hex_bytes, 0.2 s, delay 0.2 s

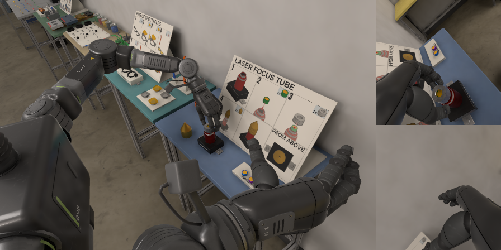R 110 284 243, 36 18 92, 93 -6 -35, 96, tips 15 -12 123, 21 106 124, 4 106 125, -13 107 122, -28 104 102. L -18 657 721, -1 100 0, -56 -1 83, 38, tips 15 -20 124, 23 -73 125, 6 -73 125, -10 -40 63, -22 -40 56. Base. Camera 756, -10 66 74, 99 14 0

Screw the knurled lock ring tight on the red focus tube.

7FF8017FB8008008000008008008008008008008008008008008008008008008008098017F580F80E5159A7800800800800800800800800800800801811809802813800800800
